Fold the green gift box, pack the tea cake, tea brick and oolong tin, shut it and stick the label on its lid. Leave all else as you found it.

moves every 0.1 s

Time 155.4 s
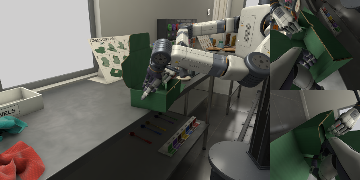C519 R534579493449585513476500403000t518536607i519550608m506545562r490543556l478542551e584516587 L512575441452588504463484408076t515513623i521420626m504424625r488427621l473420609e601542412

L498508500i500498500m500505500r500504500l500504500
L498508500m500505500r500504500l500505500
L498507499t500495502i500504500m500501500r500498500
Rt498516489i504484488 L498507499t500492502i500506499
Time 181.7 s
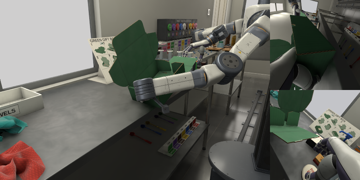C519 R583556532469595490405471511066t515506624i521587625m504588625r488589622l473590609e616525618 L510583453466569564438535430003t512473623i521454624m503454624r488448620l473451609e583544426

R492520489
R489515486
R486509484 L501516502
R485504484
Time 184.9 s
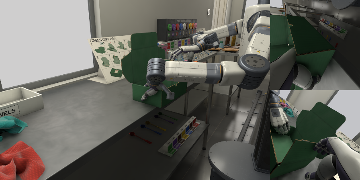C519 R558556504454588492412453489066t515506624i521587625m504588625r488589622l473590609e608530594 L511583455445574539434490426003t513473623i521454624m503455624r488448620l473451609e598543411

hold
hold
R498502500
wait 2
R498502500
R499503500e501499501 L500512501e503501502
Re502496501 Le503498503
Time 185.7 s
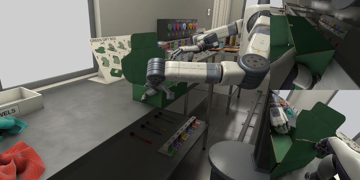C519 R558556505453588492412453489067t515506624i521588625m504588625r488589622l473590609e608530595 L511583455445574539434490426003t513473623i521454624m503455624r488448620l473451609e598543411

Ri500501501e503493500 Le503495504
R498502499e503492500 Le502494505
Re503491500 Le502493506
R498501500e503491500 Le502494505
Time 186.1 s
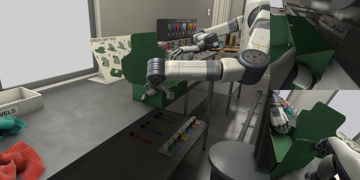C519 R558556504453588492412453489067t515506624i521588626m504588625r488589622l473590609e609526595 L511583455445574539434490426003t513472623i521454624m503455624r488448620l473451609e598539413

Ri500500499e502493500 L500511501e502495504
R498501499 Le502498503
hold
hold
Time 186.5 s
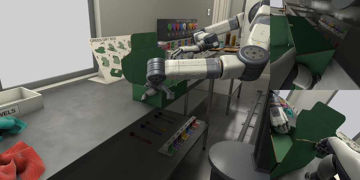C519 R558556505454588492412453489066t515506624i521588625m504588625r488589622l473590609e610524595 L511583455445574539434490426003t513473623i521454624m503455624r488448620l473451609e598536413

Ri500501500
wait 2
R498501500 L499511501
R498501501 L499511503 B500500502
R498501503500501500500 L498511506500500500500 B500500504
R497501505 L497511508500501500500 B500500506
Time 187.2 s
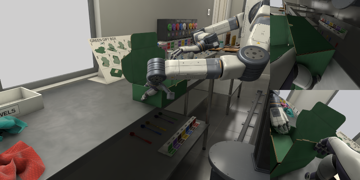C519 R558556505453588492413453489067t515506624i521588625m504588625r488589622l473590609e609524595 L511583455445574539434490426003t513473623i521454624m503455624r488448620l473451609e598537414

R497501507500502500500 L496511511499501500500 B500500508
R497501509500502500500 L495511514499502500500 B500500510
R497501510500503499500 L494511516500502500500 B500500512
R497501512500503499500i501500500 L493511518500502500500 B500500513
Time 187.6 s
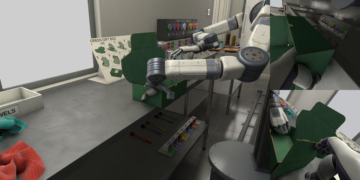C519 R558556505453588492413453489067t515506624i521588625m504588625r488589622l473590609e608525595 L511583455445574538434490426003t513473623i521454624m503455624r488448620l473451609e598538414

R497501514500503500500 L492511520500503500500 B500500515
R497502515500504500500 L492511523500504500500 B500500517
R496502517500504500500e502498511 L491511525500504500500 B500500519
R496502517500504499500 L490511527500504500500 B500500520
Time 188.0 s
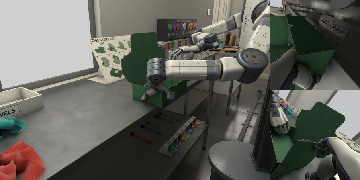C519 R558556505453588492413453489066t515506624i521587625m504588625r488589622l473590609e605525595 L511583455445574539434490426003t513473623i521454624m503455624r488448620l473451609e598539416

R496501519500505499500 L490511528499504500500 B500500521
R497501520500505500500 L489511529500505500500 B500500521
R497501521500505500500 L489511531500505500500 B500500522
R496502521500505500500e503498514 L489511532500505500500 B500500523
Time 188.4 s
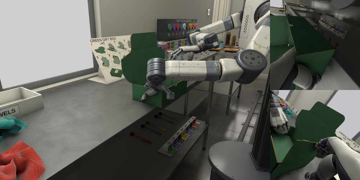C519 R558556505453588492413453490066t515506624i521587625m504588625r488589622l473590609e601526596 L511583455445574538434490426003t513473623i521454624m503455624r488448620l473451609e598541417

R496502521500505500500i500501500 L488511533500505500500 B500500524
R496501521501505499500 L488511533500505500500 B500500523
R496501522501505499500 L488511533500505500500 B500500524
R496501522500505500500 L488511533500505500500 B500500523
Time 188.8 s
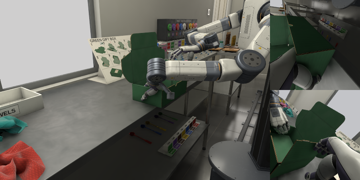C519 R558556505454588492412453489066t515506624i521587625m504588625r488589622l473590609e597525595 L511583455445574539434490426003t513473623i521454624m503455624r488448620l473451609e598541420

R496502522500505500500i500501500 L488511532499505500500 B500500523
R496502521500505500500e503498513 L489511532500505500500 B500500522
R496501519500505499500 L489511531500505500500 B500500522
R497501519500505499500 L489511530500505500500 B500500521
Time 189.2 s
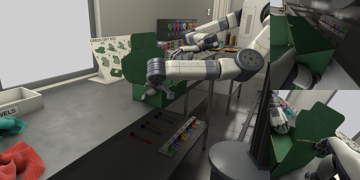C519 R557556505453588492413453490067t515506624i521588625m504588625r488589622l473590609e593525595 L511583455445574539434490426003t513473623i521454624m503455624r488448620l473451609e598540422

R497501518500504500500 L490511528499504500500 B500500519
R496502517500504500500 L490511527500504500500 B500500518
R496502515500504500500 L491511525500504499500 B500500517
R497502513501503499500 L492511522500503499500 B500500515
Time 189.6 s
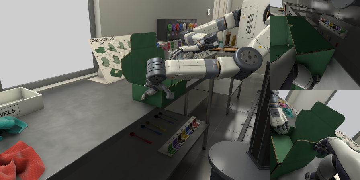C519 R557556505453588492413452490067t515506624i521588625m504588625r488589622l473590609e590526595 L511583455445574538434490426003t513473623i521454624m503455624r488448620l473451609e598538424

R497501512501503499500e501497508 L493511520500503500500 B500500513
R497501511e501496507 L493511518500503500500 B500500512
R497501509500502500500 L494511516 B500500510
R497502507500502500500 L495511513500502500500 B500500507
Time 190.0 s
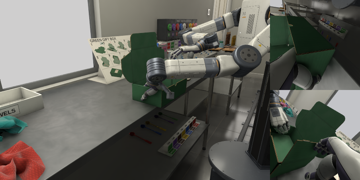C519 R558556505453588492412453489067t515506624i521588625m504588625r488589622l473590609e588525595 L511583455445574538434489426003t513473623i521454624m503455624r488448620l473451609e598537426

R497502505 L496511510 B500500505
L497511507 B500500504
Ri500499500 L498511505
hold
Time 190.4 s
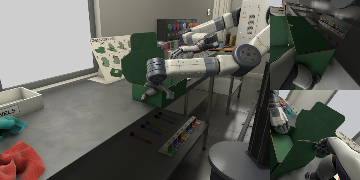C519 R558556505453588492413453489066t515506624i521587625m504588625r488589622l473590609e587525594 L511583456445574538434489426003t513473623i521454624m503455624r488448620l473451609e598537426

hold
R490500496506495498500 L498503500
R481500491513489497500i500501500
R477502487516487496500 L498505500
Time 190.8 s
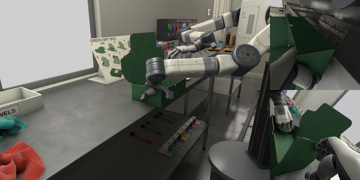C519 R553556503456590498413457476066t515506624i521586625m504588625r488589622l473590609e586522594 L510583456445574539434490426003t514473623i521454624m503455624r488448620l473451609e597536426

R480506484517487496500
R482510484517487495500e491480485 L500506499
R483514485517486494500i501503500
R485517488516487494500i501504500
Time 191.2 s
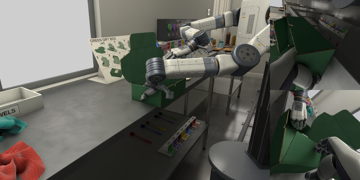C519 R546560498462591513417472451065t515506624i520586625m504588625r488589622l473590609e582514588 L510583456445574538434490426003t514473623i521454624m503455624r488448620l473451609e597536426

R488519492515488494500i501505500
R490520495514488494500i501504500
R492519498513488494500i501503500
R495518500512489494500
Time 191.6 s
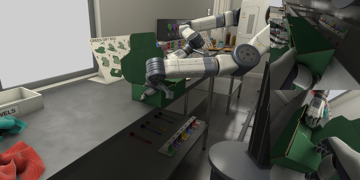C519 R543567497465591525425489434068t515506624i521590625m504588625r488589622l473590609e581511584 L510583456445574538434489426003t514473623i521454624m503455624r488448620l473451609e597536426

R497517502511490494500
R498511501507494496500i501500500
Ri501499500
Ri501498500
Ri501498500
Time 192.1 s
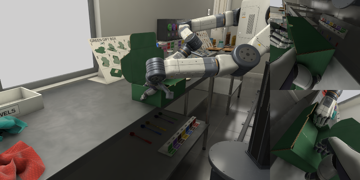C519 R543571497467590530430498429068t515506624i521590625m504588625r488589622l473590609e581510582 L510583456445574538434490426003t514473623i521454624m503455624r488448620l473451609e597536426

Ri501497500
R498504500501500499500t500505500i500494500m500495500r500495500l500494500
R497509501502499498500e499497496
R497511502503499497500t500505500i499494500m500495500r500495500l500495500e499497495
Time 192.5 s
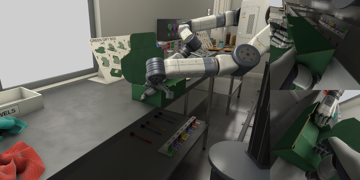C519 R543573497468590531431500428060t515510624i521586625m504584625r488584622l473584609e580510582 L510583456445574538434490426003t514473623i521454624m503455624r488448620l473451609e597536426

R497510501504499497500t500505500i499494500m500495500r500495500l500495500e500501496 L500506499
R497508500504499497500i500499500m500495500r500495500l500494500e500502495
R498508500504499497500t500504500m500495500r500495500l500495500
R498507500504499498500t500504500m500495500r500495500l500495500
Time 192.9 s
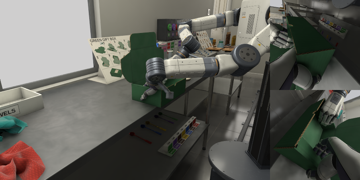C519 R542575498471589535432506427051t515515624i521584625m504578625r488578622l473578609e580510580 L510583456445574538434490426003t514473623i521454624m503455624r488448620l473451609e597536426

R499507500504499498500t500504500m500501500r500495500l500494500
R499507501504499497500t500504500m500502500r500495500l500495500
R498507501503499497500t500504500r500495500l500495500
R499506501503499497500t500504500r500495500l500495500
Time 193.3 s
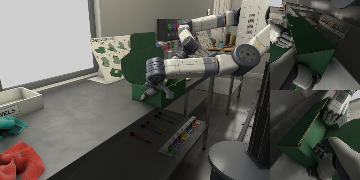C519 R542577498473588539433512427048t515519624i521585625m504580625r488572622l473571609e580510578 L510583456445574538434490426003t514473623i521454624m503455624r488448620l473451609e597536426

R499506501504499497500t500500499i500499500r500504500l500507500
R499506501503499498500t500506499i500495500m500498500
R500507502
R501507503m500498500r500501500l500501500
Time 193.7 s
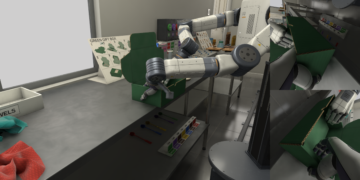C519 R542579499475588541434515426042t515523624i521582625m504578625r488576622l472578609e580510577 L510583456445574538434490426003t514473623i521454624m503455624r488448620l473451609e597536426

R500506503t501506499i500496500m500497499r500499500l500499500
R500505502t501506499i500495500r500498500l500498500
R501505503m500497500r500498500l500498500
R501505503t500505499i500495500m500497500r500498500l500498500
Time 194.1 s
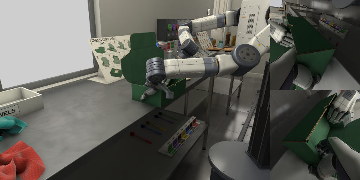C519 R543581500475588541434515426034t516528623i521578625m504575625r488574622l472576609e581511578 L510583456445574538434490426003t514473623i521454624m503455624r488448620l473451609e597536426

R501505503t500506499i500495500m500497500r500498500l500498500
R501504504500500500500t500506499m500497500r500498500l500498500
R502503505498500501500t501506499i500495500m500497500r500498500l500498500
R503502506497500503500t501506499i500494499m500496499r500498500l500498500
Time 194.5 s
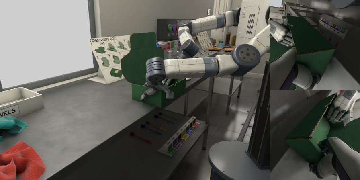C519 R544582501473588539434513426027t516533622i521577625m504574625r488572622l472574609e581512580 L510583456445574539434490426003t514473623i521454624m503455624r488448620l473451609e597536426

R504503507496500504500t501506499i500492499m500494499r500498500l500498500
R504503507495500503500t500506499i500490499m500493499r500498500l500498500
R504503508496500503500i499489498m500491498r500497499
R503503507497501502500t500505499i499488498r500496499e501499509
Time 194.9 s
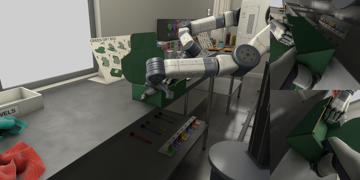C519 R545582503468589533434504425023t516537622i521577625m504575625r488572622l472572609e582514585 L511583456445574539434490426003t514472623i521453625m503454624r488448620l473451609e598537426

R501503504t501505498i499487497m500490497e500498503
Rt501505498m500489497e500500501
Rt501506498i500486498r500495499
Rt501508497
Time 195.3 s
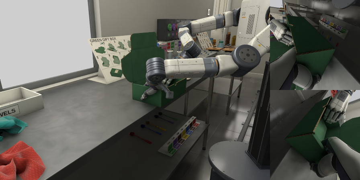C519 R545582503468589532434503425022t515537622i521576625m504574625r487571622l472572609e582513585 L511583457445574539434490426003t514472623i521453625m503454624r488448620l473451609e598537426

Rt501509497m501489497
Rt502510497i499486497
Rt502512496i499484497m501488497r500495499l500498500
Rt502513496m500488497
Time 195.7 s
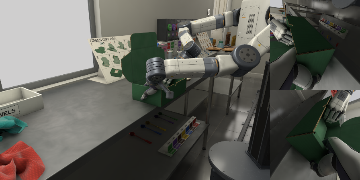C519 R545582503468589532434503425016t516539621i521571625m504570625r487569621l472571609e582513586 L511583457445574539434490426003t514472623i521453625m503454624r488448620l473451609e598537426

Rt502514495i500485497m500488497r501495499l500497500
Rt502515494i500486496m500489496l500497500
R498501500502500499500t502516494i499487496m500489497r500496499
R497501498505501496500t502516493i499488496m500490497r500496499l500498500
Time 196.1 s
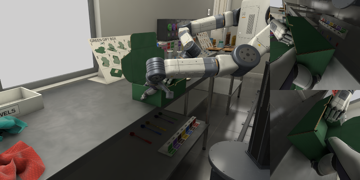C519 R546582504469589534434506425005t516544620i521564624m504564624r488565621l472567609e582513586 L511583456445574538434489426003t514472623i521453625m503454624r488448620l473451609e598537426

R496500496507501494500t502515493i499489497m500491497r500496499l501498500
R496500495508501494500t502517492i500489497m501491497l501497500
Rt503519492r500497500
R500500500498500501500t503521490i500489496m500491497l500498500
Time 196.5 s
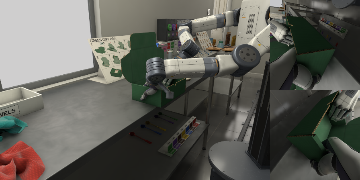C519 R545582503475587542434516427005t516543621i521562624m505562624r488563620l473564609e581511580 L510583456445574538434489426004t514472623i521453625m503454624r488448620l473451609e597537426

R502501503494500505500t503522490m500491497r500498500l500498500
R503502505492500506500i499488496m500490496r500497499
R503502505494500505500t502521490m501489496r500496499
R502502504497501502500i500486495m501487495r500495499l500498500
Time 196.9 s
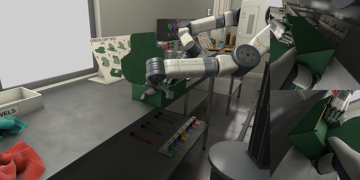C519 R546582504468589533434504425004t516545621i520564624m504564625r487565621l473564609e582513586 L511583456445574539434490426003t514472623i521453625m503454624r488448620l473451609e597537426

Ri500485495 Lt504471489i497519490m502510494
hold
Rr501493498l500496499
R500502503501501500500
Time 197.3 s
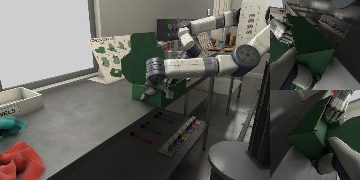C519 R546582504468589533434504425004t516545621i521563624m505564625r488564621l472564609e582513586 L511583456445574539434490426004t514472623i522453625m505454624r488448620l473451609e597537426

R500502502503501503500
R500502501506501507500e498497488
R500502500509500509500
R500502499510500509500
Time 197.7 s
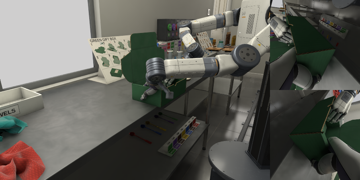C519 R546582503460582540434505425004t516544621i521563624m505563625r488564622l472563609e581512582 L511583456445574539434490426004t514472623i522453625m505454624r488448620l473451609e597536427

R500501499509500509500
R499502499508500509500
R498505499506500507500
R498509499
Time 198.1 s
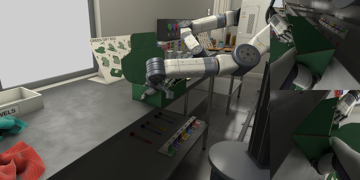C519 R546582503454576546434505425004t516542622i521561624m505562625r488562621l472561609e581513577 L511583456445574539434490426004t514472623i522453625m505454624r488448620l473451609e597536427

Ri499489496l501499500
R499509501
hold
hold
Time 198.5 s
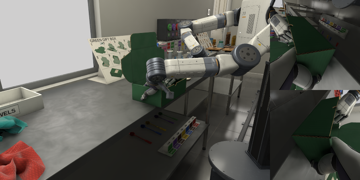C519 R546582503454576546434505425004t515542622i520561624m505561625r488562621l473561609e581513576 L511583456445574539434490426004t514472623i522453624m505454624r488448620l473451609e597536427

hold
R499512502
R499516502 Lt505471489
R500519502t504526486i500488495m500492496r500497499l500499500
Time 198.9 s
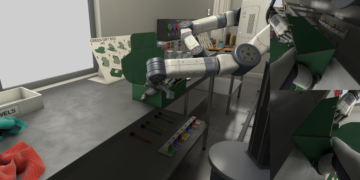C519 R546582503454576545433504426004t515542622i520560624m505561625r488562621l473561609e581514576 L511583456445574539434489426004t515472623i522453624m505454624r488448620l473451609e597536427

R500522503
R500522503
hold
hold
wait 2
